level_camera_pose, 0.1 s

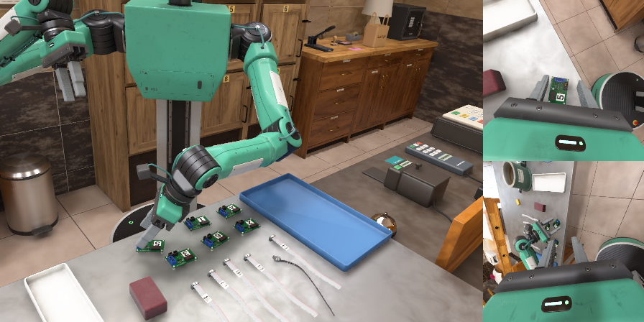R -342 305 834, 31 85 -42, -76 49 42, 34. L -165 570 704, -55 84 -3, -7 -1 100, 58. Camera 608, 4 46 88, 100 -9 0
R415576459531585458424549542034 L459643426445584497493499600058

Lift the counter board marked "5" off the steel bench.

L457647424446584496492499600058
